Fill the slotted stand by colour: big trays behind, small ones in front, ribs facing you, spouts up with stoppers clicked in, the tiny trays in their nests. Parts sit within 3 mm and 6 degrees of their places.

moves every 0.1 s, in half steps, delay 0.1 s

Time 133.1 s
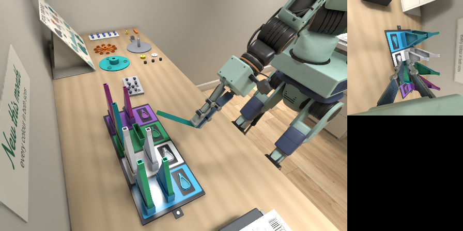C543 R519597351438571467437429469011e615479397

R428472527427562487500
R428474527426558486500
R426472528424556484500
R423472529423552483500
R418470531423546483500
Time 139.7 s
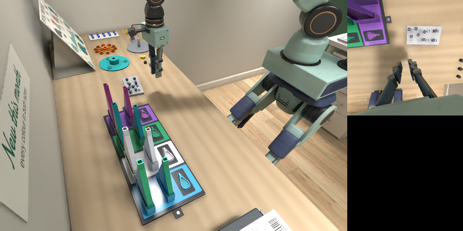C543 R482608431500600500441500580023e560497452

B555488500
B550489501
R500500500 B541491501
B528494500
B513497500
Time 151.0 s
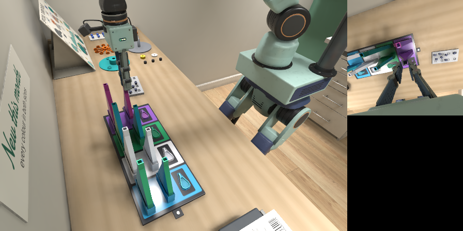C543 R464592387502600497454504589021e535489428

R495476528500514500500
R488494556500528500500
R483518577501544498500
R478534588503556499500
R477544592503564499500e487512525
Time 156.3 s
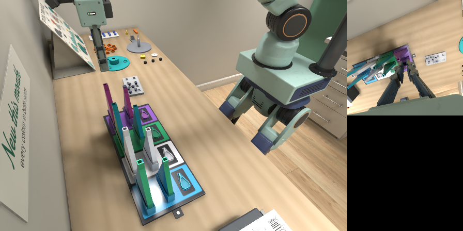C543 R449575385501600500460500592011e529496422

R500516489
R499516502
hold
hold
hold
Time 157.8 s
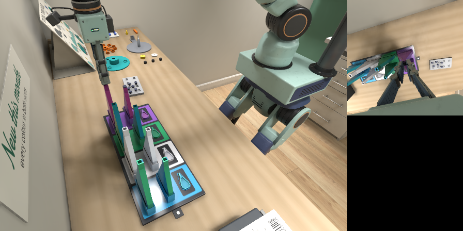C543 R450584380500600499454501589011e527498420

R498506499
R500506500
hold
hold
R500500500
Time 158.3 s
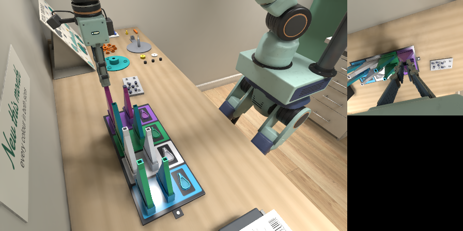C543 R450585380500600499454501589011e527498420

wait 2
R500502500500500500495
R500504500
R502508501
R502512501
R500512500
hold
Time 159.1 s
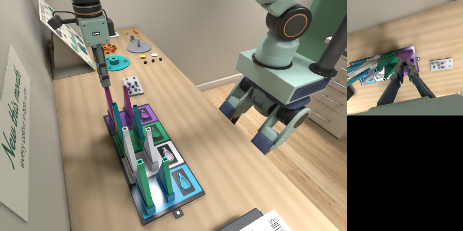C543 R450586380500600499454501589011e527498420

R500506500
R500498500
R500490500
R500482500
hold
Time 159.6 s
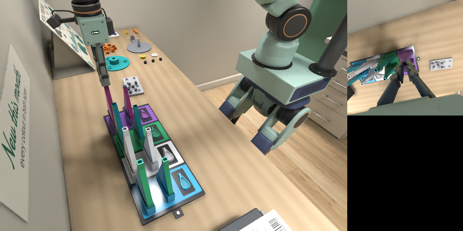C543 R450584380500600499454501589011e527498420

R500496500
hold
hold
R500506500
R500512500
R500512500
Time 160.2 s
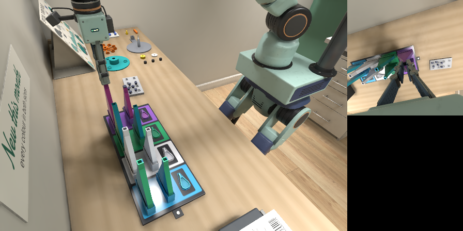C543 R450584380500600499454501589011e527498420

R500508500
hold
hold
hold
R500498500500500500510
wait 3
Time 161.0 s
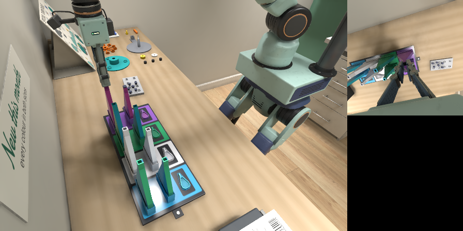C543 R450585380500600499454501589011e527498420

hold
hold
hold
hold
hold
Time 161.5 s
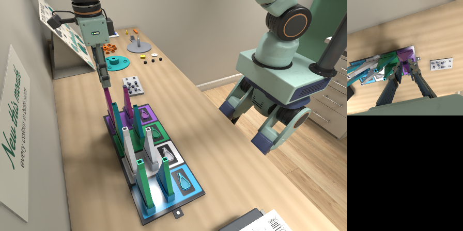C543 R450585380500600499454501589021e527498420

hold
R500490500
R500474500
R504470512
R508486538500502500500e512484529
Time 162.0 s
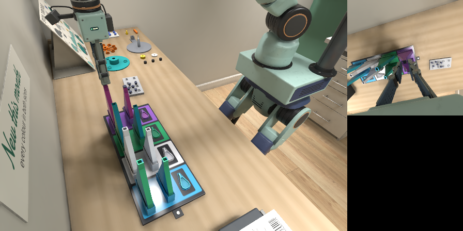C543 R450582381500600499454501589021e527497420

R513512566
R516536587500504500500
R518548592501504498500
R519554595501504498500
R519554595500504500500
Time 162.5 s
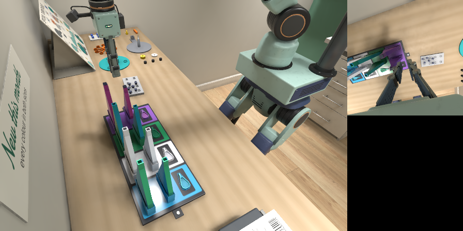C543 R454589401500600499457501590021e531492430

R520552593500504500500
R520554593500504500500
R518556592502506501500
R518554592
R519554590501504498500
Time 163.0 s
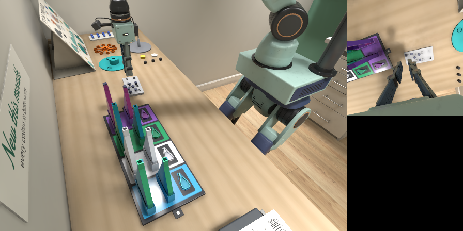C543 R459604427500600500461500592021e534491442

R516554581
R512552564e493518536
R509542536e492516525
R503532514
R499518502502502501500
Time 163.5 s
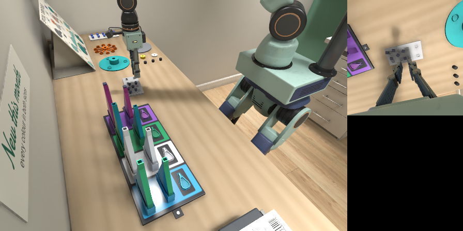C543 R462617443501600499462501593021e532495452

hold
hold
R500500500
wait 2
R501514498499498502500
R500528500
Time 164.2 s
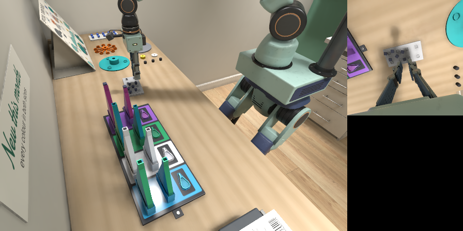C543 R462619444500600500463500593021e531496452

R500530500497498501500
R498526499
R500518500
R500510500
R500504500
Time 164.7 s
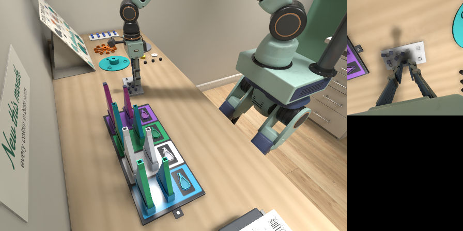C543 R461626443499600499462501592021e529499453

R500502500
hold
hold
R500500500500500500488
hold
hold
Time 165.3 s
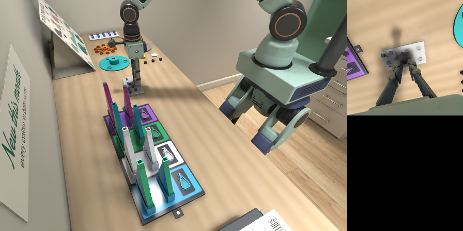C543 R462626443499600499462501592019e529500453

hold
hold
hold
R500480500
R502460496
R505444478
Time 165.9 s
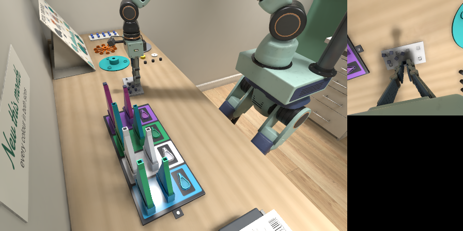C543 R461624443499600499462501592011e529499453

R507440453
R511442427502498501500
R515446408
R516448400501496498500
R516450400e515480463
